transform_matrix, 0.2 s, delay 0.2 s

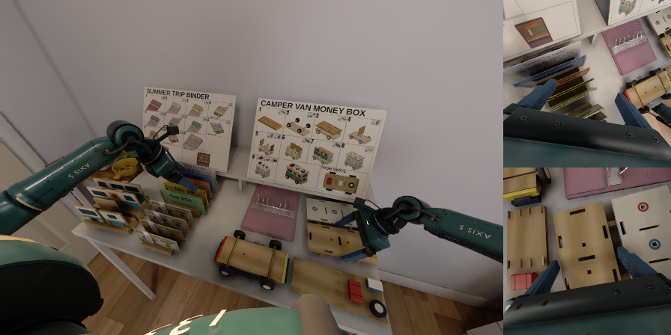R 487 -168 32, -3 51 -86, 100 8 1, 107. L 470 346 185, 38 -31 -87, -60 -80 2, 110. Base. Head 16 39. Camera 112 24 571, 75 22 -62, 28 -96 0
right matrix: -0.069 0.997 -0.034 0.487 0.854 0.076 0.514 -0.168 0.516 0.006 -0.857 0.032; gripper: 0.107
left matrix: 0.703 -0.602 0.379 0.470 -0.519 -0.798 -0.307 0.346 0.487 0.019 -0.873 0.185; gripper: 0.110
base: 0.000 0.000 0.000
head: 0.283 0.674

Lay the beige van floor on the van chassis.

right matrix: -0.068 0.997 -0.032 0.486 0.854 0.075 0.515 -0.165 0.516 0.007 -0.857 0.023
head: 0.282 0.675
